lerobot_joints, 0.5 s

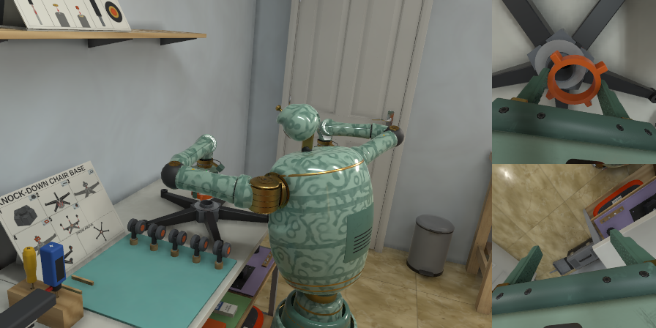R joints 61 113 -37 133 141 -105 61, 328 -429 161, 0 -1 -100, 0 100 -1, 110. L joints 107 30 -85 98 133 -120 103, 535 124 117, -1 2 -100, 9 100 2, 75. Torso joints 190. Base. Camera -636 1159 791, 64 -70 -32, -72 -69 7
{"right_j1.pos": 60.5, "right_j2.pos": 112.8, "right_j3.pos": -36.6, "right_j4.pos": 133.3, "right_j5.pos": 141.3, "right_j6.pos": -104.8, "right_j7.pos": 60.7, "right_grip.pos": 100, "left_j1.pos": 106.9, "left_j2.pos": 30.3, "left_j3.pos": -84.6, "left_j4.pos": 97.7, "left_j5.pos": 132.8, "left_j6.pos": -119.8, "left_j7.pos": 103.2, "left_grip.pos": 68, "t1.pos": 189.7, "forward.pos": 0.0, "left.pos": 0.0, "turn_left.pos": 0.0}

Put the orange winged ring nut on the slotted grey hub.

{"right_j1.pos": 60.6, "right_j2.pos": 112.8, "right_j3.pos": -36.7, "right_j4.pos": 133.3, "right_j5.pos": 141.3, "right_j6.pos": -104.8, "right_j7.pos": 60.6, "right_grip.pos": 100, "left_j1.pos": 104.4, "left_j2.pos": 26.7, "left_j3.pos": -86.3, "left_j4.pos": 95.8, "left_j5.pos": 126.9, "left_j6.pos": -114.8, "left_j7.pos": 109.6, "left_grip.pos": 59, "t1.pos": 189.7, "forward.pos": -0.1, "left.pos": 0.1, "turn_left.pos": 0.0}
